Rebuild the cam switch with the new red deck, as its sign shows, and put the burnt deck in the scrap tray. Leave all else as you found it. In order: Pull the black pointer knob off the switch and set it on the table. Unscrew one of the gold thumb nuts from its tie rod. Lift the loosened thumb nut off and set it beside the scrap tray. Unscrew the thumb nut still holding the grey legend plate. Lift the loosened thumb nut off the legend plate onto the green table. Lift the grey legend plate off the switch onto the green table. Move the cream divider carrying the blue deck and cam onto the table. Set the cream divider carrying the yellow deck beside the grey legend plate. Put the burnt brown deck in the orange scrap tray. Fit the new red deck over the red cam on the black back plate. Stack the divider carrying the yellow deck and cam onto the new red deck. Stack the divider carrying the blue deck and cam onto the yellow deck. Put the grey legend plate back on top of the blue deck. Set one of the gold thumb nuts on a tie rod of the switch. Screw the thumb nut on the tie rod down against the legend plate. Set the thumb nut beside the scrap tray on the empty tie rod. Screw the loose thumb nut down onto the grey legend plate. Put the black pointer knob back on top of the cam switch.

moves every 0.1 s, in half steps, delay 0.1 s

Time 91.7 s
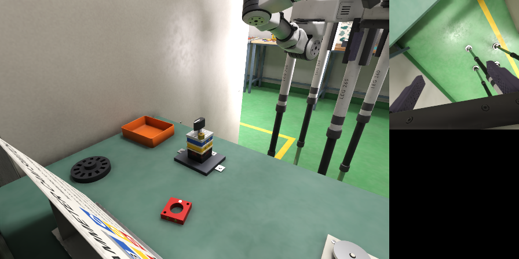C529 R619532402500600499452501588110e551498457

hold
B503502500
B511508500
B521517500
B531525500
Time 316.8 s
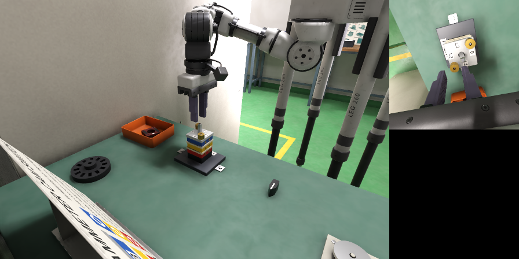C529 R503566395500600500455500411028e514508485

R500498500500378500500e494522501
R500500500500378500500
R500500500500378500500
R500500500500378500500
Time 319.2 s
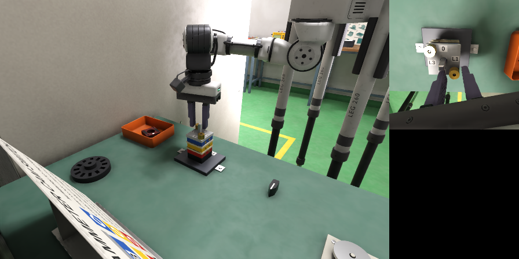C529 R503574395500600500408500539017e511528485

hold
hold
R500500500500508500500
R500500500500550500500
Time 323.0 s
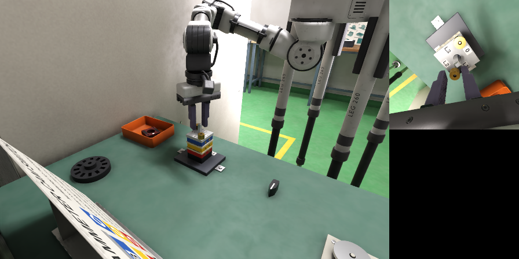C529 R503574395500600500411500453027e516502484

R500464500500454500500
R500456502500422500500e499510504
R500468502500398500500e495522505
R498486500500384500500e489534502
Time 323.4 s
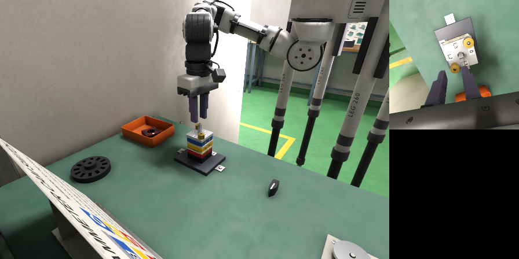C529 R503567395500600500437499422027e516503485

R500496498500378500500
R500500498500378500500
R500500500500378500500
R500500502500378500500
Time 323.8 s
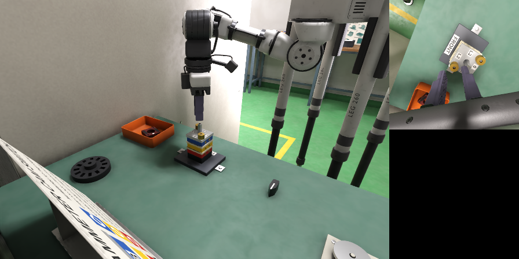C529 R503566395500600500532500405027e513512485

R500500500500378500500
R500500500500378500500
R500500500500378500500e492534498
R500500500500378500500
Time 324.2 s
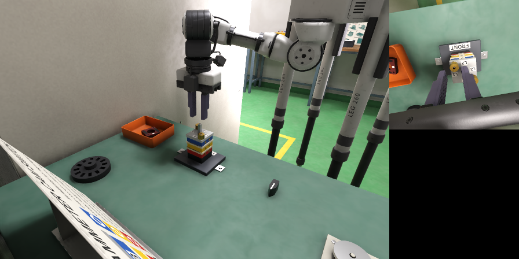C529 R503566395500600500594500466027e512518485

R500500500500378500500
R500500500500376500500
R500500500500376500500e500496498
R500500500500378500500
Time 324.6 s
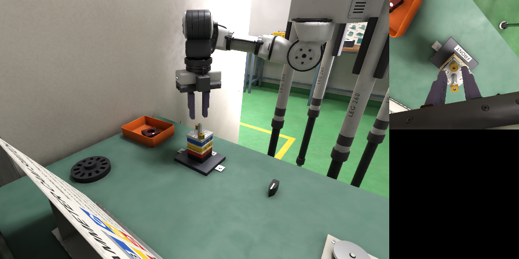C529 R503566395500600500585500553027e511521485

R500500500500378500500
R500502498500378498500e498508500
R500502500500378498500e502482499
R500500500500378500500
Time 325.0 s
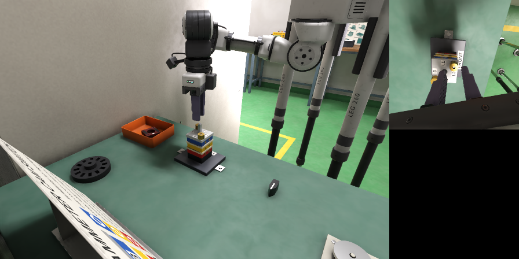C529 R503566395500600500523500597027e511522485

R500498500500378500500
R500502500500378500500e500506502
R500508500500378500500e503490505
R502522500500394500500e501504504
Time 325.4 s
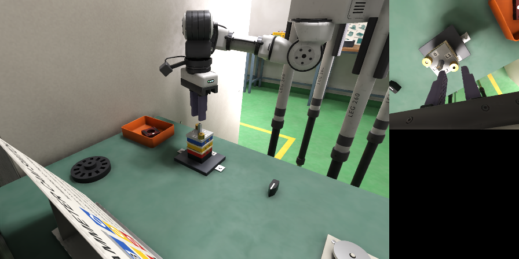C529 R503567395500600500438500579027e511522485

R500542500500422500500
R500544500500454498474
R500522500
R500504500500496500500
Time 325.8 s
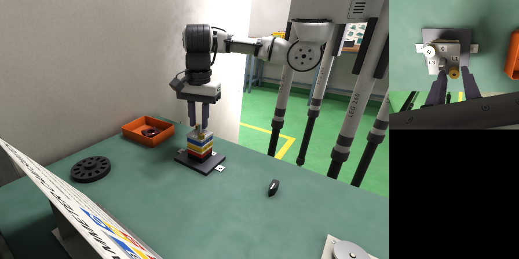C529 R503574395500600500408500539027e511526485

hold
hold
hold
R500500500500528500500
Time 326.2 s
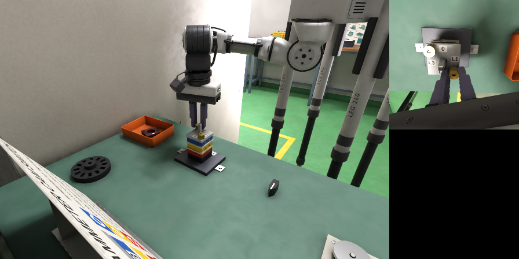C529 R503574395500600500408500539017e511526485

R500500500500576500500
R500500500500610500500
R500502500500620500500
R500502500500622500500
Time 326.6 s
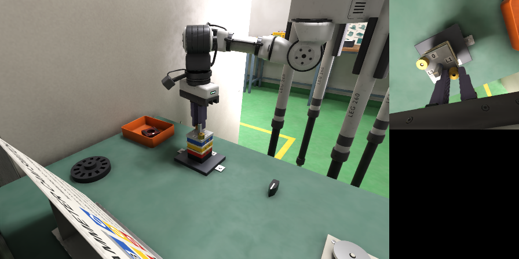C529 R503574395500600500454500589017e511522485

R500502500502622500500
R500502500502622500500
R500502500502622500500
R500502502502622500500
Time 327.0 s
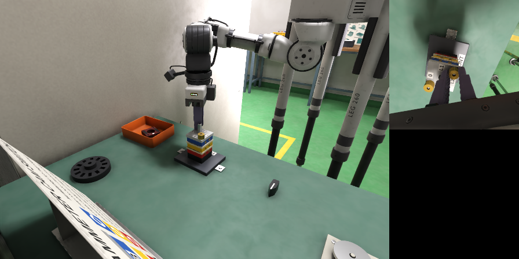C529 R503574395500600500541500591017e512518485

R500502502502622500500
R500502502502622500500
R500502502502622500500
R501502502502622500500
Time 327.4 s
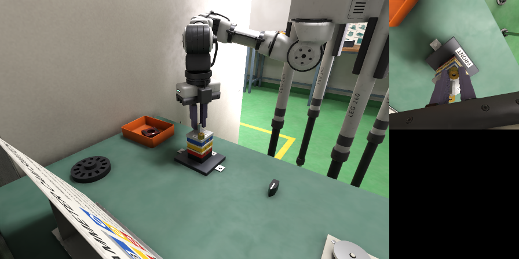C529 R503574395500600499597500525017e513512485

R501502502502624500500
R501502502502624500500
R501502502502622500500
R501502502502622499500e505480497
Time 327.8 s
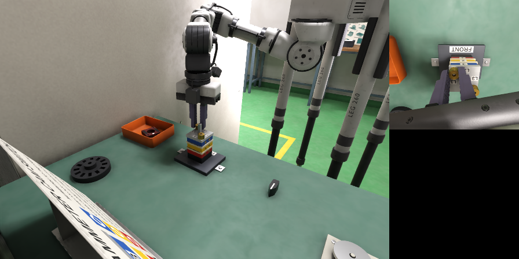C529 R503574395499600499586500449017e515507485

R503502503500622498500e500504502
R503500503500622500500e500500500
R503500503502622500500e498506500
R504500501500622498500e498506500
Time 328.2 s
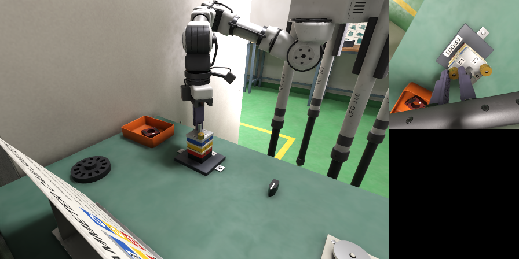C529 R503574395499600499513500401017e515505485

R504500501500622498500
R504500501500622498500e499500496
R504500501500622500500e498506500
R502500500500596498500
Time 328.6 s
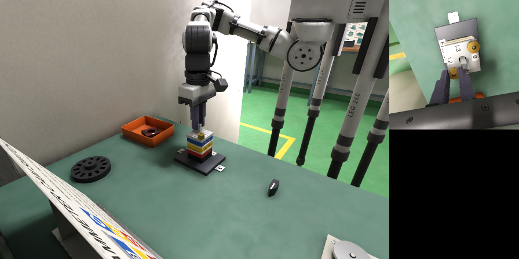C529 R503574395499600500431499428017e515504485

R502500500500548498500
hold
hold
R502500499500500500510
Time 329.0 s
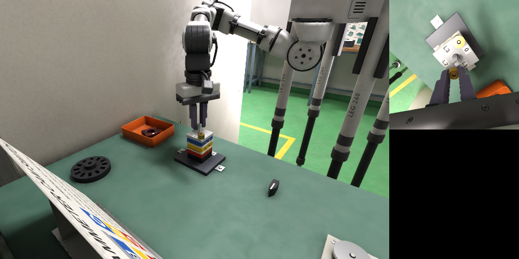C529 R503574395500600500411500454017e516503485

hold
hold
hold
R500500500
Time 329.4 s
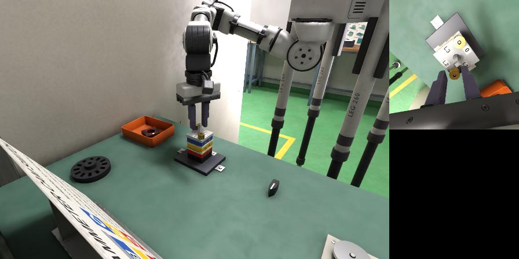C529 R503574395500600500411500454027e516503484

hold
R500496500500494500500
R500476500500468500500
R500456500500438500500
R500460502500410500500
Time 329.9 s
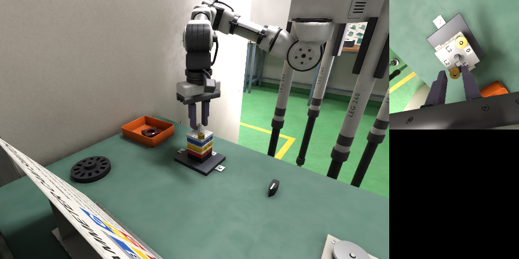C529 R503572395500600500416500445027e516503485

R500476500500390500500e491528502
R498492500500380500500e487540501
R500498500500378500500
R500500500500378500500
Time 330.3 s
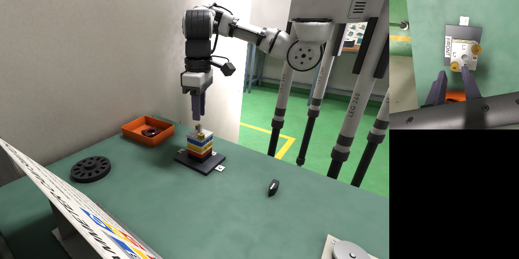C529 R503566395500600500487500401027e514510486

R500500500500378500500
R500502500500378500500
R500502500500378500500
R500500500500378500500
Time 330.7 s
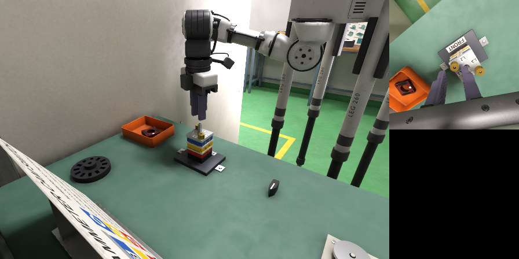C529 R503566395500600500570500428027e512516485

R500500500500378500500e493532496
R500500500500376500500
R500500500500376500500
R500500500500378500500e500500500
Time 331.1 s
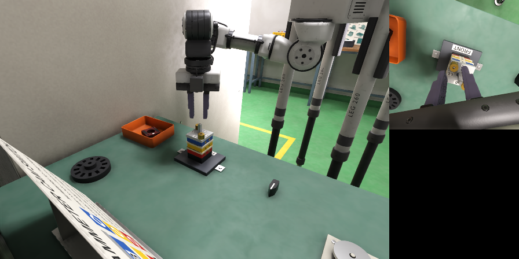C529 R503566395500600500599500510027e511522485

R500500498500378500500e501492502
R500500500500378500500
R500500500500378498500
R500500500500378498500e502488500
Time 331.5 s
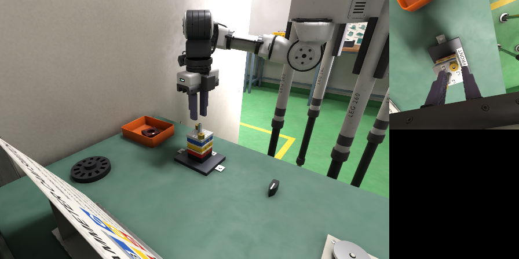C529 R503566395499600500554500584027e511523484

R500500500500378500500
R500500500500378500500
R500502500500378500500e498512500
R500506500500378500500e503490505
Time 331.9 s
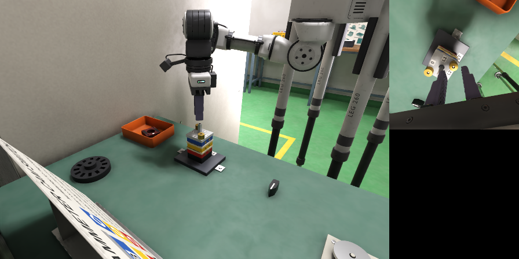C529 R503566395500600500468500595027e511522484

R502512500500382500500
R500530500500408498500
R500548500500438498473
R500536500500470500500
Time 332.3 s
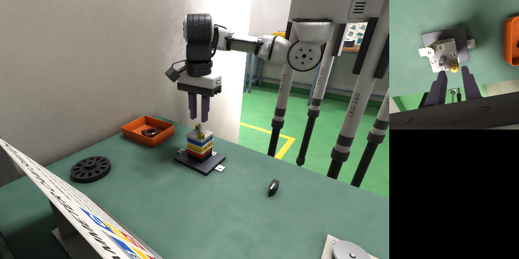C529 R503571395500600500412500547027e511526485

R500512500500490502500
hold
hold
hold
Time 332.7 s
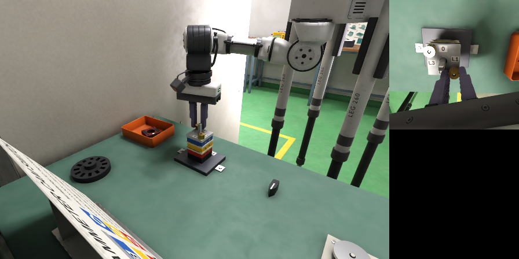C529 R503574395499600500408499539017e511526485

R500500500500508498500
R500502500500550500500
R500502500500596500500
R500502500500618500500
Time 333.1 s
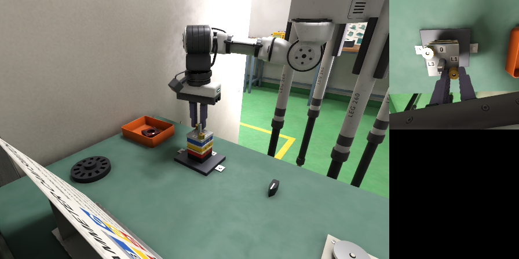C529 R503574395500600500415500552017e511526485

R500502500500622500500
R500502500500622500500
R500502500500622500500
R500502500500622500500
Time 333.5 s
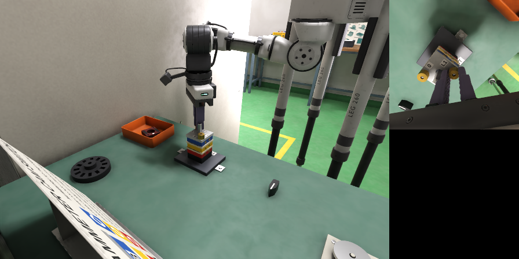C529 R503574395500600500486500599017e511522485

R500502500500622500500
R500502502500622500500
R500502502502622500500
R500502502502624500500
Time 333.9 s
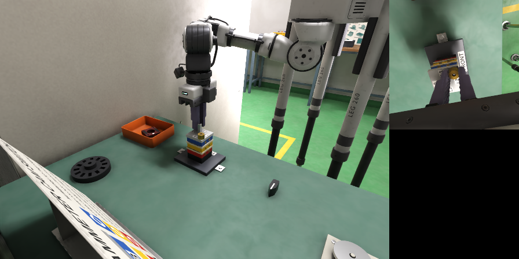C529 R503574395500600500568500573017e512517486

R500502502502624500500
R501502502500622500500
R501502502500622500500
R501502502502622500500
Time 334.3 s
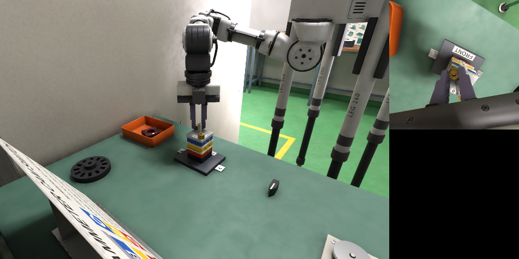C529 R503574395500600499600500491017e513511485

R501502502502622499500
R501502502502622499500
R503502503502622500500e500496498
R503502503502622500500
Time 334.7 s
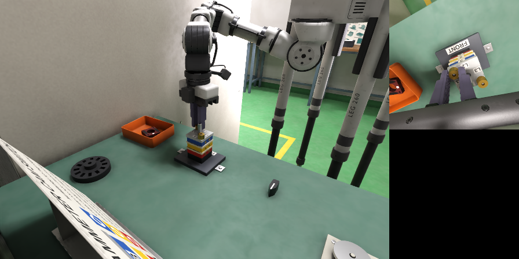C529 R503574395500600500555500417017e515504484

R504502501500622498500e500502502
R504502501500622498500e498508501
R504502501500622498500
R504502501500624500500e500502500
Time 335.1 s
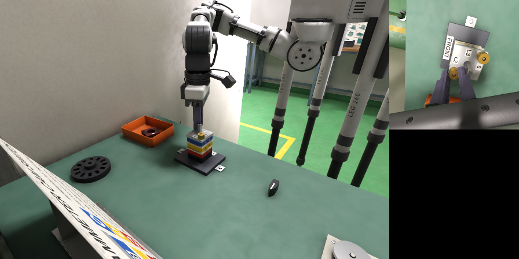C529 R503574395500600500460500409017e515504484

R502502500500616500500e498508501
R502502500500574498500
hold
hold
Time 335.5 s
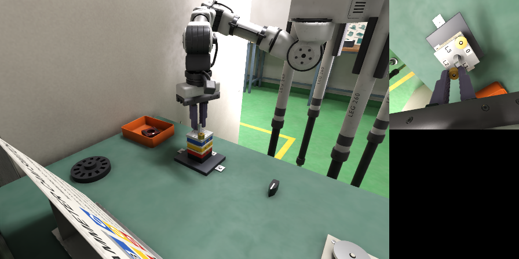C529 R503574395499600500412499453017e515504485

hold
R502502500500500500516
hold
hold
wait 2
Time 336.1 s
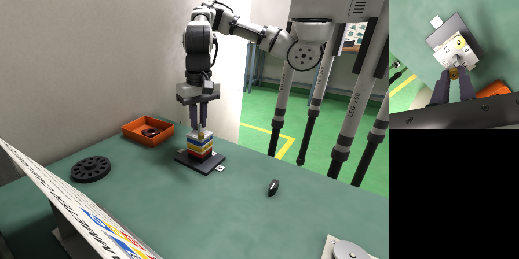C529 R503574395499600500411499454022e515504485

hold
R500492500
R500480500
R500466500
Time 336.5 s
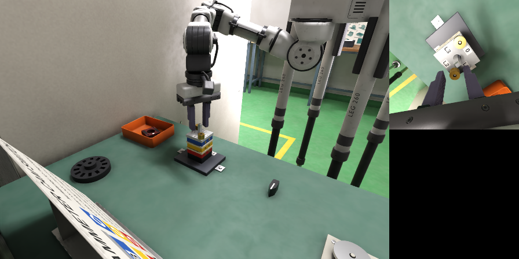C529 R503573395500600500412500453033e516504485

R500456500
R500456498500486500504
R503466495500458500500
R514478487500430498500e490516491
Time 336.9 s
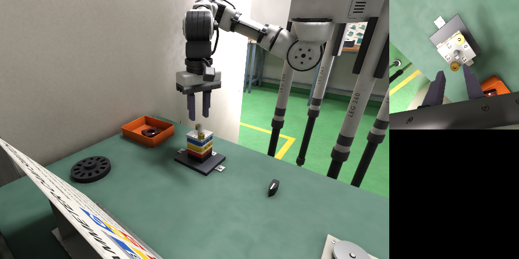C529 R503565395499600500415499447033e517501485

R527488476500408498500e482528481
R536494470500396500500e481528477
R540498464500392500500e479526468
R540500464500392500500e479526466
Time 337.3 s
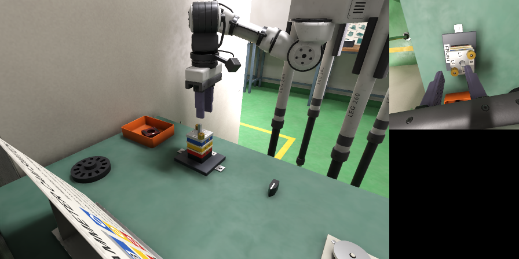C529 R509562391500600500459500409037e514505481

R540500464500390500500e480528462
R542500465500390500500e481530460
R542500465500392500500
R540500464500392500500
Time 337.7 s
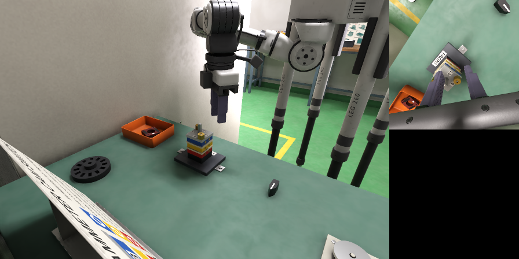C529 R518562382500600500547500412037e509512471

R540500462498392500500
R540500464498392500500
R540502464500392500500
R542502465500392500500
